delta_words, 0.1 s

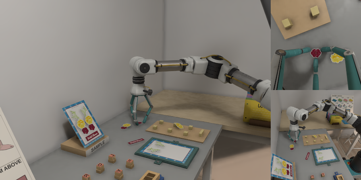R 12 453 1136, 0 100 0, -98 0 -18, 37, tips 0 -25 199, 22 13 199, -22 12 199. Base. Camera 464, 0 24 97, 100 1 0

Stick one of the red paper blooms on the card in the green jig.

R down 1 tipaway 0 close 2t500502500i498499500m502499500
